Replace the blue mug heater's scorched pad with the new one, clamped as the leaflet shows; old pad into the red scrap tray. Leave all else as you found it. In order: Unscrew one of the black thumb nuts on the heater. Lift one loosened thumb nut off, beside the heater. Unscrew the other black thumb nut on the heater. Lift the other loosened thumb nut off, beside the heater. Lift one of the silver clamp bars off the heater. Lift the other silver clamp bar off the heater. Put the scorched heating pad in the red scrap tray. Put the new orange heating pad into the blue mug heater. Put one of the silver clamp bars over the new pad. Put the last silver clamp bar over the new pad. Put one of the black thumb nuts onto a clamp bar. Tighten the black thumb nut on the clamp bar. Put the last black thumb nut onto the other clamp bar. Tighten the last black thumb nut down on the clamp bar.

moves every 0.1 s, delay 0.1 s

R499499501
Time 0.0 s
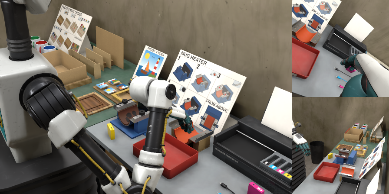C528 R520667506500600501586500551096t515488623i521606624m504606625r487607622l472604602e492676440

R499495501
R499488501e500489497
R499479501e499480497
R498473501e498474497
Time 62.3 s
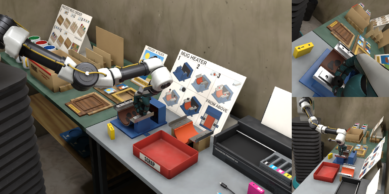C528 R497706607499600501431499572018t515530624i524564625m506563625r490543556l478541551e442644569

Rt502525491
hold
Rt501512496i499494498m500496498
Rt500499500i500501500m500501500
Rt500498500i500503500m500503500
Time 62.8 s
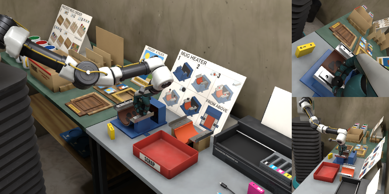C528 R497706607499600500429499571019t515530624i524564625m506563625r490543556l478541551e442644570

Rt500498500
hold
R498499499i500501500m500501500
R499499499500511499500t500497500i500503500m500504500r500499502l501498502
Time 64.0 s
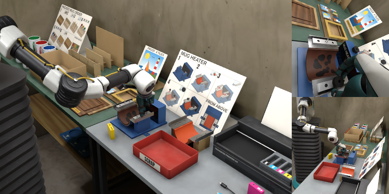C528 R496707606500600499510501599031t515524624i523570625m506570625r490539564l478539558e435641534

R499498501501533500500
R498498501501533500500r500501501
R498498501500533500500
R499498502500534499500
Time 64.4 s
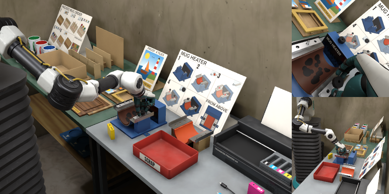C528 R496706606499600500554500584031t515524624i523570625m506570625r490540566l479539560e431641527

R499499502500541499500
R499499501500550500500
R500499501500556500500
R500499501499559500500
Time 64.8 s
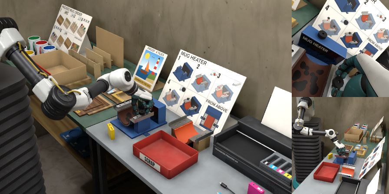C528 R496706606500600500591500542031t515524624i523570625m506570625r490540566l479539560e423654532

R499499501499560500500
R498499502499560500500
R498499502499560500500
R499499501499560501500t500502500i500498500m500499500
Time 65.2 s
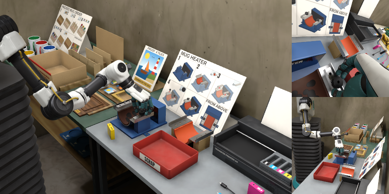C528 R496706606500600501592500462031t515524624i523570625m506570625r490540566l479539560e416670558

R499499501499560501500t500503500
R498499501499559501500t500501500i500499500
R497498501499543501500t500505499i500498500m500498500
R498497500499521501500t499500500i500499500m500500501
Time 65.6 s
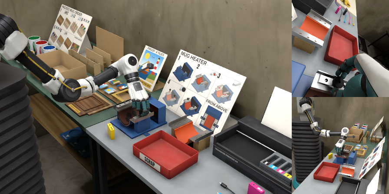C528 R496707607501600501534501406027t515526624i523568625m506569625r490540566l479539560e421665584

Rt500504499i500497499m500499499
Rt500499500i500499500m500499500
Rt500503500i500496500m500495500
Rt500498501i500501501m500497501
